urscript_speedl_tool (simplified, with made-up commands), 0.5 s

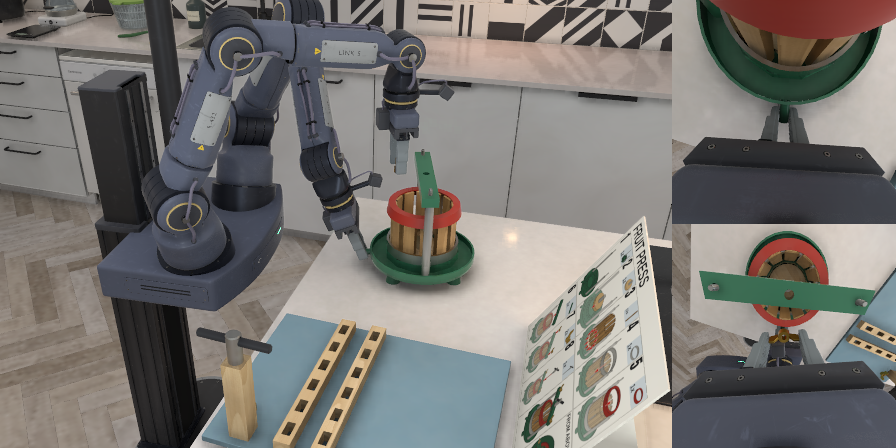R 118 550 1228, 0 100 0, 15 0 -99, 41. L 47 755 1228, 37 93 -2, -4 0 -100, 13. Base. Camera 789, -1 49 87, 100 1 0

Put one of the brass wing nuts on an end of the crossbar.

right: speedl(in_tool([0.125, -0.133, -0.062, 0.00, 0.02, -0.44]), a=5)
right: rq_move(182)
left: speedl(in_tool([0.000, -0.001, 0.000, 0.00, 0.00, 0.00]), a=5)
left: rq_move(255)
set_base([0.000, 0.000, 0.000])
